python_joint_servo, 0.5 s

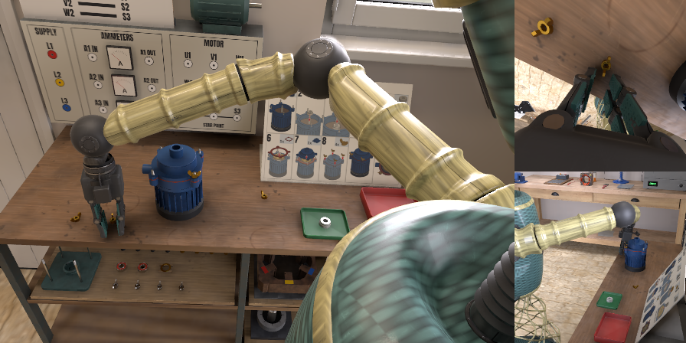R joints 103 -4 67 80 117 71 83, 669 291 24, -14 1 -99, -12 -99 0, 26. Torso joints 555. Base. Camera -17 257 693, 71 -35 -62, -38 -92 7
arm.servo_j([1.805, -0.073, 1.174, 1.400, 2.039, 1.235, 1.441])
arm.gripper.move(0.026)
torso.move(0.555)
base.move(0.000, 0.000, 0.000)

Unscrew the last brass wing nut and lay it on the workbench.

arm.servo_j([1.903, -0.027, 1.241, 1.437, 2.104, 1.317, 1.441])
